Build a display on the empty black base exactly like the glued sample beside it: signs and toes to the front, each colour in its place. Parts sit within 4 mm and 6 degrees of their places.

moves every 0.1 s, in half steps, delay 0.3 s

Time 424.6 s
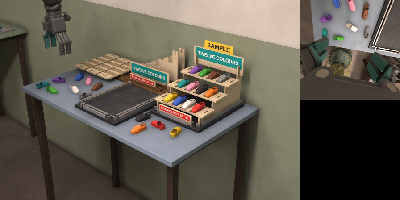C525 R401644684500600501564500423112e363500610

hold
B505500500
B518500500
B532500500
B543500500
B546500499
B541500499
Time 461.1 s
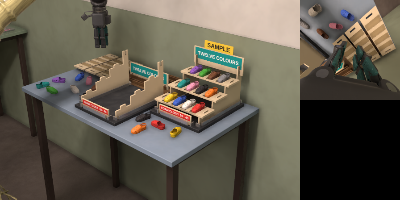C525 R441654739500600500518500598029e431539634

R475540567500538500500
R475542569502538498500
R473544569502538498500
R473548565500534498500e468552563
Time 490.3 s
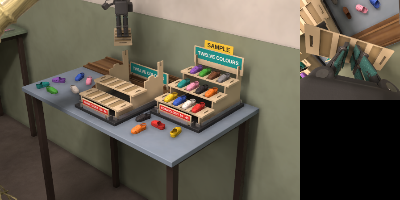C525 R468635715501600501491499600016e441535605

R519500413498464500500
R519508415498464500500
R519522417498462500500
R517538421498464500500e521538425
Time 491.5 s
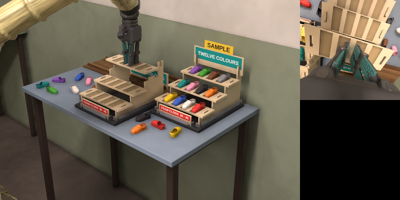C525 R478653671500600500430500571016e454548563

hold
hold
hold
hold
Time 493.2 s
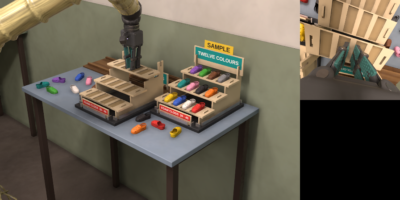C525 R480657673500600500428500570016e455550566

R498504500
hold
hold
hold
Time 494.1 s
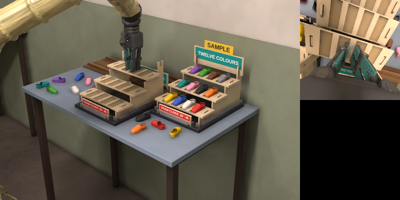C525 R480659673500600500428500570016e455551567

hold
hold
R500500500500500500510
R500500500500500500504
hold
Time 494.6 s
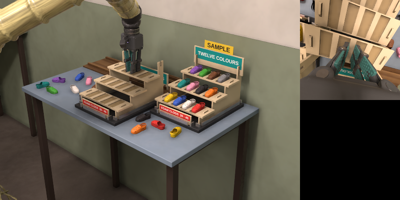C525 R480661673500600501429500570016e456551567

R498500502
hold
hold
hold
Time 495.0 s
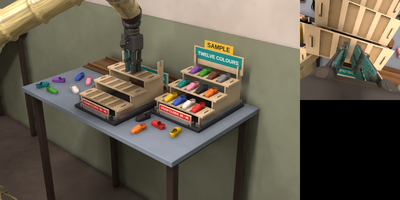C525 R480661673500600501429500570020e456551567

R498486500
R492470504
R467458519500508500500e488478506
R439458536500518500503e483468523
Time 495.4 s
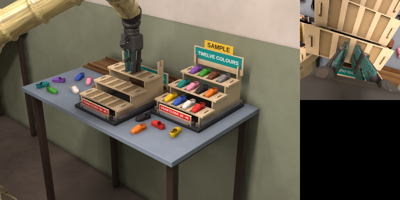C525 R480661673500600501429500570020e456551567

R416472549500526498500e478460543
R402488554500530500507
R400500556500534500500
R400506556500536500506
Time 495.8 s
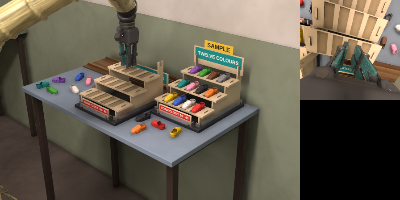C525 R475654675500600501431499573020e453547569

R400510554500534502500e471468575
R400510554500534502504e471472575
R402514554502534500500e465472581
R402516556502534500500
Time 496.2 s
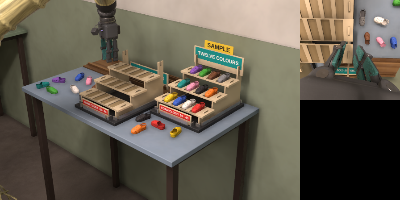C525 R452653688501600500453500588035e447537583

R402518554500534500500
R402518554500534502500
R402522554502534502500
R404526554502534500500e442486592
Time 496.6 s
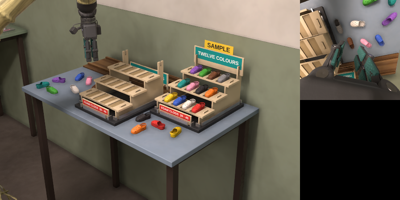C525 R434655699501600501474500597039e439531601

R406534554502534500500
R408540552500534500500
R414552547500532502500
R424564541502528500500
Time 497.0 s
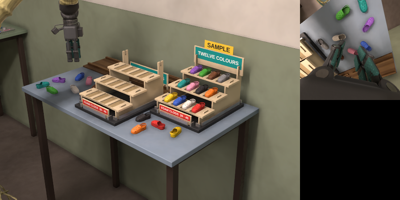C525 R410661712501600500503500600039e426526622

R451568526502518500500
R475562513
R492542504502502502500
R500520502
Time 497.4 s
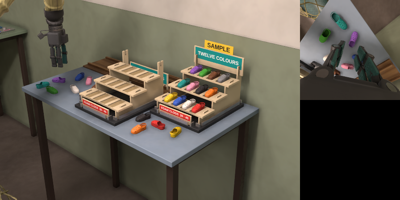C525 R393670722501600500524500597039e412527643

hold
hold
R500500500
hold
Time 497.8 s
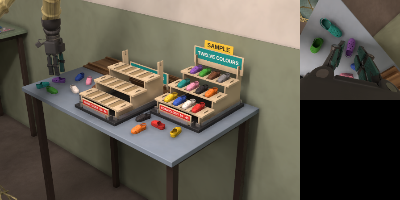C525 R388681725500600501530499595039e409531651

hold
R502510500
R504520500
R504534500
R502540500e501526522
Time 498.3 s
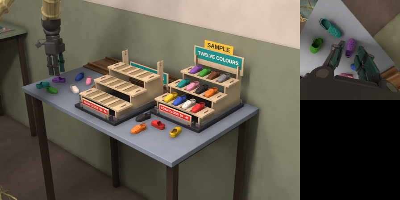C525 R388681725500600501530499595039e409531651

R500532500e501520518
R500518500e500512512
R500506500e498504506
Re498502502
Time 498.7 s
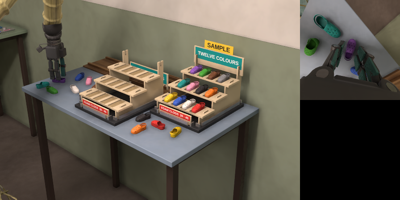C525 R389688725500600501530499595039e409535654

R500500500
R500500500500502500485
hold
hold
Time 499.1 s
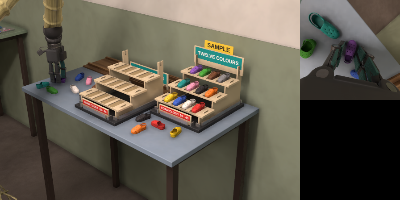C525 R389690725500600501530499595039e409537656

R500500500
hold
R500500500500500500497
hold
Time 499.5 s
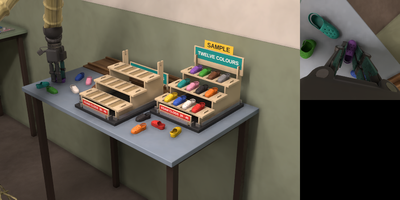C525 R389691725500600501531499595026e409537656

hold
R502486498500498500500
R510470494500496500500
R533454483500488500500
R555446470500478500500
R574442463500470500500
R580442459500464500500
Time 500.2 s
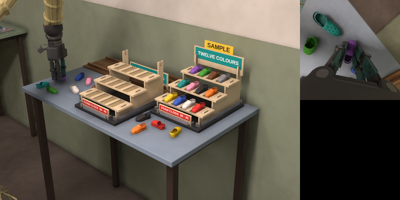C525 R390686724500600501528499596026e410535653

R584444457498462500500e572498399
R584448455498462500500e570504399
R588450455498462500500e562508398
R588450453498462500500e554510400
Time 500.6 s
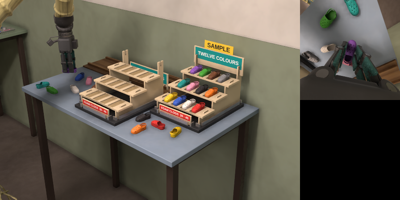C525 R404675717500600501509499600026e423531635

R588452453500462500500e548512402
R588452455500460500500e544514406
R590454455500460498500e538518409
R592454456498462498500e533520413
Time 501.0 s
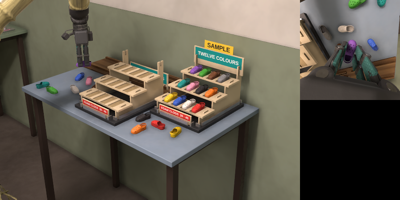C525 R425663706500600501476499597026e436533613

R590458453498462500500
R592462452498462500500
R594474452500464498500
R590490455500470498500
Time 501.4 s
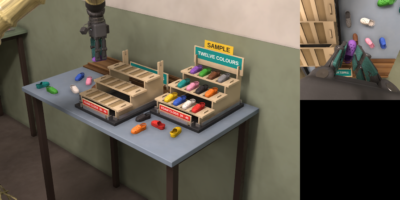C525 R442654697500600501453499588026e445536592

R561518468498482500500
R531540485498492500500e518528493
R510536498
R502520500
